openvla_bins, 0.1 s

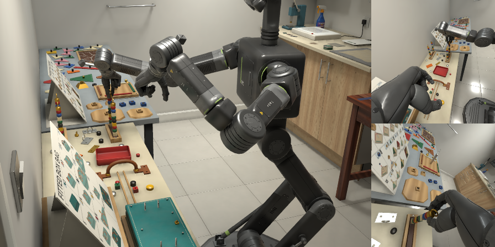R -352 -135 1879, -1 91 41, 10 -40 91, 13, tips 14 33 124, 24 61 125, 6 60 126, -10 42 56, -22 42 50. L -92 -90 1312, 22 71 67, 84 20 -50, 29, tips 15 -16 124, 15 -78 125, 6 -44 74, -10 -41 66, -22 -39 59. Base. Camera 826, 1 -91 -41

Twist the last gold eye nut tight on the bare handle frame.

128 128 128 128 130 129 1 128 128 128 128 128 128 128 128 128 128 128 128 128 128 128 128 128 128 128 128 128 78 128 128 128 128 128 128 128 128 128 128 128 128 128 128 128 128 128 128
